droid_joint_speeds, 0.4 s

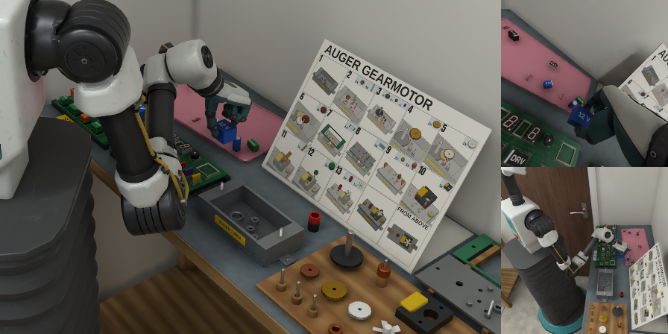R joints 2 15 113 -13 -90 47, 414 -365 90, 0 0 -100, 69 -73 0, 18, tips 15 25 124, 15 70 125, 7 45 62, -10 42 56, -22 41 51. Torso joints 447. Base. Camera -1056 -419 1039, 81 0 -58, 4 -100 6

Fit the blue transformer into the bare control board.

[-0.41, -0.18, 0.26, -0.21, 0.14, 0.07, 0.98, 0.000, 0.000, 0.000, 0.000, 0.000, 0.000, 0.000, 0.000, 0.000, 0.000, 0.000, 0.000, 0.000, 0.000, 0.000, 0.000, 0.000, 0.000, 0.000]
